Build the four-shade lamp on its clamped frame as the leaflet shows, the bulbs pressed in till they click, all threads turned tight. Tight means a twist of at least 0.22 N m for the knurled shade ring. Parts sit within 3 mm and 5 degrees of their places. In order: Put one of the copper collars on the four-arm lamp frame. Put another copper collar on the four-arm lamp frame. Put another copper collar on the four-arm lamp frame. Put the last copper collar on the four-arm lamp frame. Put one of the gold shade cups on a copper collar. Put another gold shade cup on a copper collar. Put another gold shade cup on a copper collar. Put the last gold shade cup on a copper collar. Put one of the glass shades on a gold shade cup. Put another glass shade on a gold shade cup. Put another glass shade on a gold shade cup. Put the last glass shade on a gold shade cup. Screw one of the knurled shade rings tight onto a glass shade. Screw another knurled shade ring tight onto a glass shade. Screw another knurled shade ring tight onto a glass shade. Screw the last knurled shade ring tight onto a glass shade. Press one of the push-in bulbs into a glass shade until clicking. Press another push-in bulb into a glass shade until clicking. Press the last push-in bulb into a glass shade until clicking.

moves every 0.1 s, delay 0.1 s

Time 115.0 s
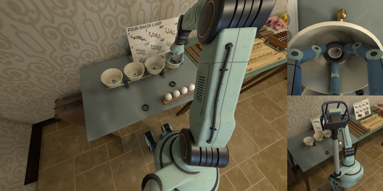C562 R557626392499600500510500400042t500471647i525515647m475514647e549526314 E478562

R500494500500461500500t500496499i503501499m497502499
R500499500500450501500
R500500500500446501500t500498500i502501500
R500500500500445500500
R500500500500445500500
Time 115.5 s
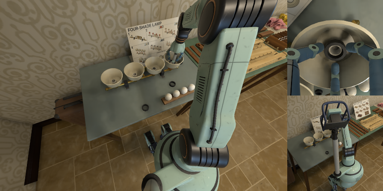C562 R557624392499600500576500435049t500467646i528516646m472516647e549526314 E478562

R500501500500444501500
R500501500500445501500
R500500500500445501500
R500500500500445501500
R500500500501444501500
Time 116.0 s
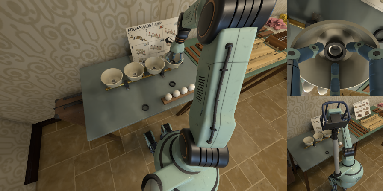C562 R557624392500600499594500533050t500467646i529516646m471517646e548526314 E478562

R500500500501444500500
R500500500500444500500
R500500500500445500500
R500500500500445501500
R500500499500445501500
